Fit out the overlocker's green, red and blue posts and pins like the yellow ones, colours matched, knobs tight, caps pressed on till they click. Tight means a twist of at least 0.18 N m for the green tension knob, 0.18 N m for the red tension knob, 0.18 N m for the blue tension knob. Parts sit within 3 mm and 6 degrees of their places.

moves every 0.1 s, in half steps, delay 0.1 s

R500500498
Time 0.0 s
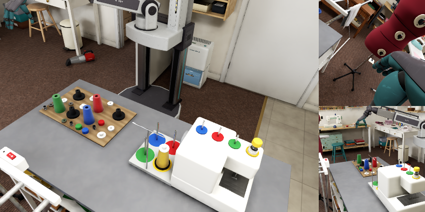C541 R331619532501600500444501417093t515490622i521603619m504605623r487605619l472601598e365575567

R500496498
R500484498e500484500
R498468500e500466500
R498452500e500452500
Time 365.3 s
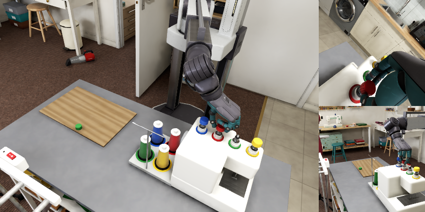C541 R559632379500600500595500469025t515523622i524564623m506563623r491531578l482532570e534583409

Ri500495500m500501500
R496500501t500504499i500499500m500497499
Rt501509498i499498499m500494498r500500498l501500499
Ri499497499r500499496l502499496
R496500501500514500500t501509498i499495499r500499496
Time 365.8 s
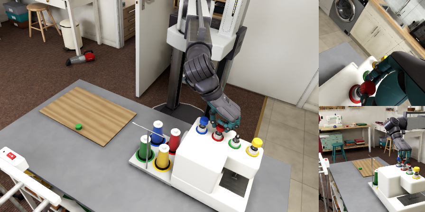C541 R559632379500600500595500469023t515525622i524563623m507563623r492531577l482532569e534583409

R496500501500540500500m499494498r500499496l502499496
R498498498500568500500r500499496l501499496
R496500499500590500500t501509498i499494499m499493498r500499496l501500496
R496500499500604500500t501511497r500499496l501500496
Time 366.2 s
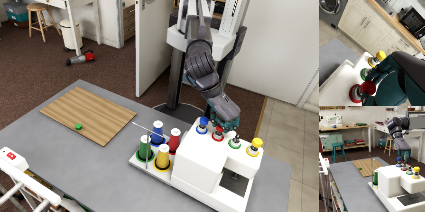C541 R559632379500600500584500445023t515525622i524563623m506563623r492530573l483531564e536583416

R496498499498608500500t501512497i499493499m500492498r500499496l501500497
R496498499498608500500m500492497r500499496l501500497
R496500501498608500500r500499496l500500497
R496500501498608500500r500500496
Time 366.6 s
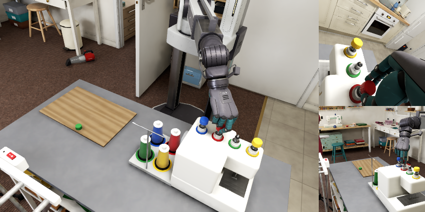C541 R559632379500600501513501401022t515526622i524562623m506563623r492528568l484530559e553583431

R496500501500608500500
R496500501500608500500
R496500501500610500500r500500497
R496500501500610502500
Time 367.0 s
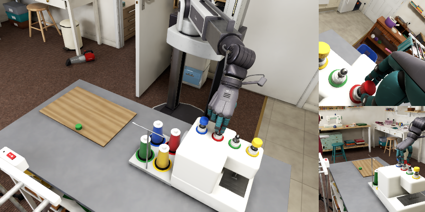C541 R558632379501600500439501421022t515526622i524562623m506563623r492528566l483531557e570583427

R496500501502610502500
R496500503502610500500
R496500503502610500500
R498500502504600499500
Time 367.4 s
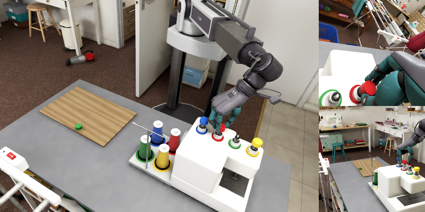C541 R558632379501600498401501489022t515525622i524562623m506562623r492528564l483530557e580583409

R498500500504584499500
R498500500504556499500
R498500500502526500500
R498500500502508500500
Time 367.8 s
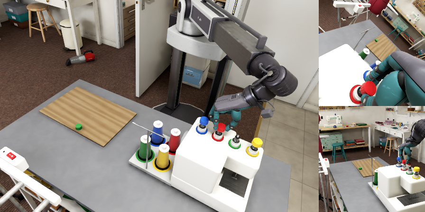C541 R558632380500600499407500537022t514525622i524561623m506562623r492528564l483530557e580583398

Rt502509497i499498499m500495498
Rr500501498
Rt501505499i500499500m500497499r500500499
R498500500500498500500t500500501i500499500m500499500r500500501
R498500500500484500500i501500500m500501500r500499500
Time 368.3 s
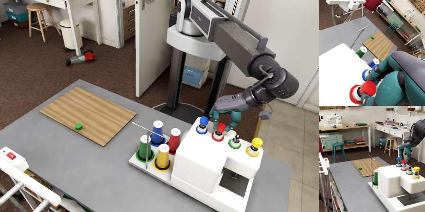C541 R558632380500600500409500541023t514525622i523562623m506563623r492529564l483531557e580583397

R498500498500460500500t500499500i500501500
R498500498500432500500i500501500m500501499r500500499
R500500498500410500500t500499499i500501500m500501500
R500498500498396500500t500496499i500505500m500506500r500501500
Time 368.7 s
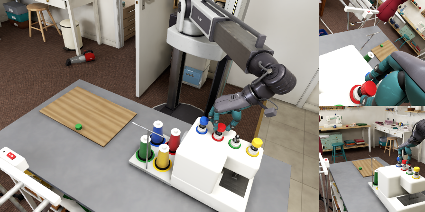C541 R557633379500600500400500506026t514523622i524563623m506564623r493528565l483530557e581583408

R500498500498392500500t500496500i500512500m500510500r499500503l500499504
R500498500498390500500t500498500r499502508l500501508
R498498498498390500500t501501500i500505499m500503500l500501507
R498498498498392500500t501503500r500501504
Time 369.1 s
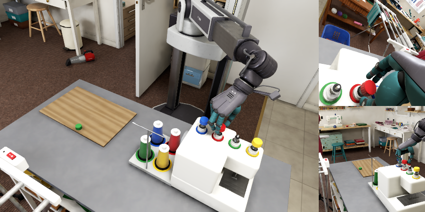C541 R558632379500600501425501434039t514519622i524574623m506574623r492529571l483530562e571583426

R498498500498392498500i500498500r500501503l500501507
R498498500498392498500r500501503
R498498500496392499500r499501503l500501505
R498500500498392498500r499501502l500501502
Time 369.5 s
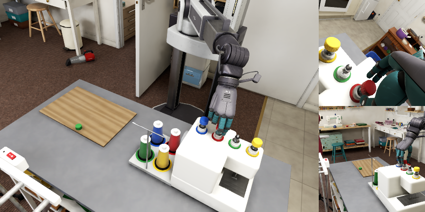C541 R558632379499600501494501400036t515522622i524573623m506573623r492531576l482531569e554583431

R498500500498392498500
R498498498500390498500l500501501
R498498500500390498500
R498498500500400498500
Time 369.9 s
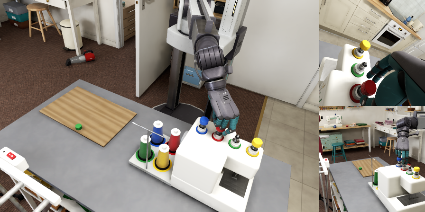C541 R559632379499600500567501426035t515522622i524572623m506573623r491532578l482532570e539583420

R498500500500418498500
R496500501502444498500
R496498501502472498500
R498498500
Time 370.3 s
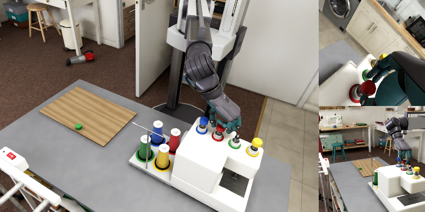C541 R559632379500600499595500468035t515522622i524572623m506573623r491532578l482532570e534583410

hold
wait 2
Rt500502500i500498500m500498500
Rt500505500i500495500m500495500
Ri500495500m500495500
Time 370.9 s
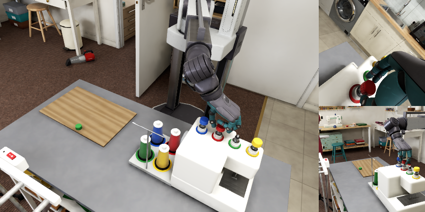C541 R559632379501600500595499470032t515524622i524570623m506571623r491532578l482532570e534583409

Rt500505500i500495500m500495500
Rt500499500i500495500m500495500
Ri500495500m500495500
Ri500494499m500495500
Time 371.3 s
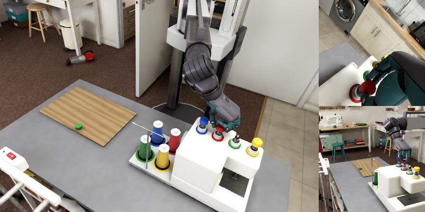C541 R559632379501600500595499469026t515524622i524564623m506565623r491532578l482532570e534583409

Ri500494499m500499500
Rt500506499i499498500m500498499
Rt501511497i499498499m500496498r500499497l501500498
Rt501515496i498495499m500494497r500499496l502499496
Rr500499496
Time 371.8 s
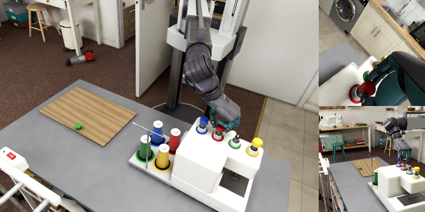C541 R559632379501600500595499469023t515525622i524563623m506563623r491531577l482532569e534583409

R498498500500504500500t501512497i499493499m499493498r500499496l502500496
R498498498500526500500r500499496l501500496
R496500499500554500500r500499496l501499496
R496500499500580500500t500509498i499496499m500495498r500499496l501499496
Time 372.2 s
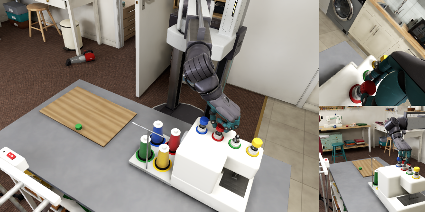C541 R559632379500600500591500457022t515526622i524562623m506563623r491530573l483531563e536584414

R496500499500598500500r500499496l501500496
R496498499500608500500t501510498r500499496l501500497
R496498499500608500500t501511497i499495499m500494498r500499496l500500498
R496500499498608500500t501513497i499494499m500493497r500500496l500500498
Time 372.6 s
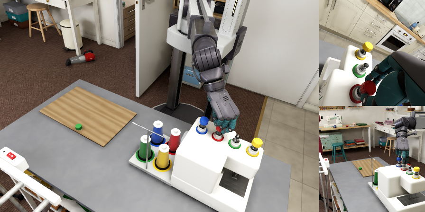C541 R559632379500600501540501409022t515526622i524562623m506563623r492529568l484531559e547583429

R496500501498608500500r500500496
R496498501500608500500
R496498501500608500500r500500497
R494500501500608500500
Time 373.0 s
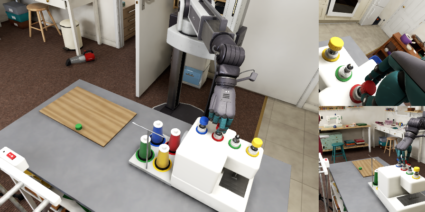C541 R558632379501600501464501407022t514526622i524562623m506564623r492529565l483531556e564583430

R494500501500610502500
R496500501502610502500
R496500501502610500500
R496500501502608500500
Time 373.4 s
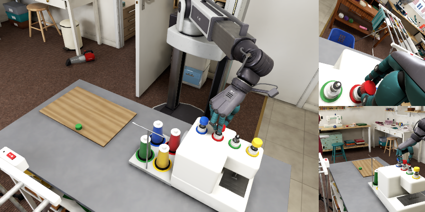C541 R558632379501600499408500461022t514526622i524562623m507563623r492529565l483531556e578583416

R496500503502606500500t503513496
R496500503502592500500
R496500503502570500500
R498500500504540499500
